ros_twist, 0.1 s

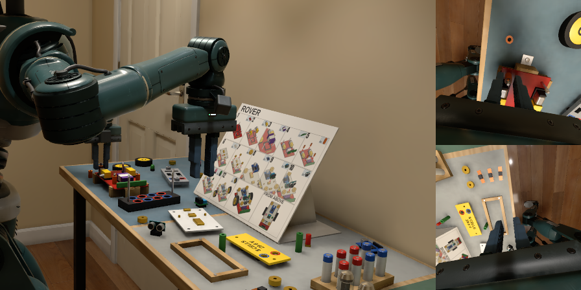R 280 -420 221, 0 0 -100, -100 -10 0, 19. L 315 301 55, 0 0 -100, 100 1 0, 20. Base. Camera -180 -1287 471, 48 85 -20, 87 -48 5

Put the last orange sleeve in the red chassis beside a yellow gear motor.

right_twist: {linear: {x: 0.000, y: 0.000, z: 0.000}, angular: {x: 0.00, y: 0.00, z: 0.00}}
right_gripper: {position: 0.019}
left_twist: {linear: {x: 0.000, y: -0.002, z: 0.075}, angular: {x: 0.00, y: 0.00, z: 0.00}}
left_gripper: {position: 0.020}
cmd_vel: {linear: {x: 0.000, y: 0.000}, angular: {z: 0.00}}
